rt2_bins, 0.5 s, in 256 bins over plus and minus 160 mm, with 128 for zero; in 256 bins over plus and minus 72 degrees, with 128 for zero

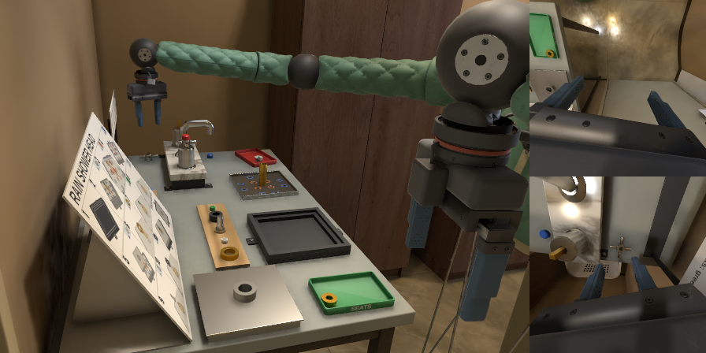R 1012 -511 130, 0 0 -100, 85 52 0, 46. L 560 469 252, 0 0 -100, 0 100 0, 110. Base. Camera 784 811 493, -10 -92 -38, -99 9 5

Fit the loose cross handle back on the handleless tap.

0 135 128 68 128 129 164 148 128 128 128 128 128 128 0 128 128 128
